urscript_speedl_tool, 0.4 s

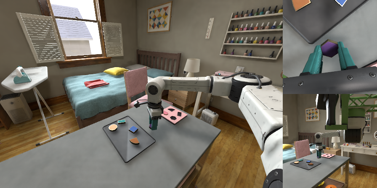R 64 415 462, 0 100 0, -18 0 98, 36. Base. Camera 481, 0 44 90, 100 0 0

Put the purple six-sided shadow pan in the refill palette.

speedl(in_tool([-0.203, 0.118, -0.008, 0.00, -0.01, 0.66]), a=5)
rq_move(169)
set_base([0.000, 0.000, 0.000])
